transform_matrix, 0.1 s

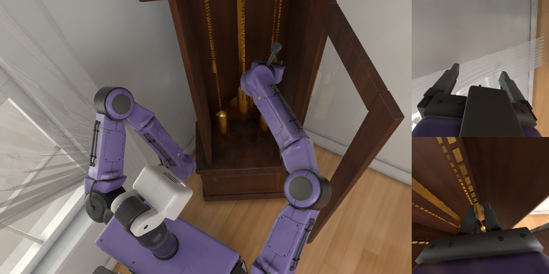R 723 26 1118, 84 10 -54, 12 -99 0, 21. L 342 325 828, 16 80 -57, -38 -49 -79, 94. Camera -5 -258 1994, 37 34 -86, 52 -85 -11
right matrix: 0.535 0.123 0.836 0.723 0.066 -0.992 0.104 0.026 0.842 0.000 -0.539 1.118; gripper: 0.021
left matrix: 0.909 -0.383 0.163 0.342 -0.348 -0.486 0.802 0.325 -0.227 -0.786 -0.575 0.828; gripper: 0.094

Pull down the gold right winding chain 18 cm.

right matrix: 0.547 0.134 0.827 0.725 0.073 -0.991 0.113 0.030 0.834 -0.001 -0.551 1.072; gripper: 0.000
left matrix: 0.908 -0.385 0.162 0.344 -0.349 -0.487 0.801 0.327 -0.229 -0.784 -0.577 0.827
